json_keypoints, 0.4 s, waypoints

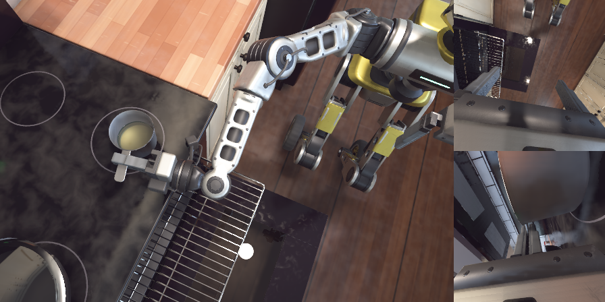R 603 -591 415, 17 -99 0, 0 0 -100, 3. L 400 -55 557, 0 0 -100, 0 100 0, 110. Camera 701 -340 1019, -33 -9 -94, -40 92 5
{"right": {"points": [582.1, -472.8, 414.1, 602.6, -591.0, 425.9, 602.6, -591.1, 403.2]}, "left": {"points": [400.1, -54.3, 677.0, 400.2, 10.4, 556.8, 400.5, -119.6, 557.1]}}

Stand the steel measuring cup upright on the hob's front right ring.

{"right": {"points": [580.9, -507.6, 394.2, 601.6, -625.8, 404.7, 601.5, -625.9, 384.7]}, "left": {"points": [399.9, -54.1, 677.0, 400.0, 10.7, 556.9, 400.2, -119.3, 557.1]}}
